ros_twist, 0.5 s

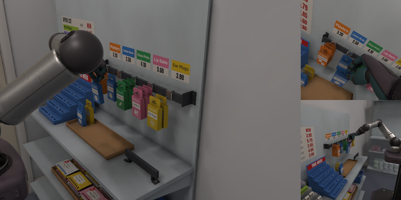R 534 217 292, 24 19 -95, 97 0 25, 0, tips 15 41 124, 24 54 125, 6 54 125, -10 42 56, -22 42 51. Base. Camera -1 -759 642, 60 71 -37, 77 -64 1

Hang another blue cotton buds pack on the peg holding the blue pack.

twist: {linear: {x: 0.024, y: 0.010, z: 0.004}, angular: {x: 0.00, y: 0.01, z: 0.00}}
gripper: {position: 0.000}
thumb: {thumb_x: 0.000, thumb_y: 0.000, thumb_z: 0.000}
index: {index_x: 0.000, index_y: 0.000, index_z: 0.000}
middle: {middle_x: 0.000, middle_y: 0.000, middle_z: 0.000}
ring: {ring_x: 0.000, ring_y: 0.000, ring_z: 0.000}
little: {little_x: 0.000, little_y: 0.000, little_z: 0.000}
cmd_vel: {linear: {x: 0.000, y: 0.000}, angular: {z: 0.000}}
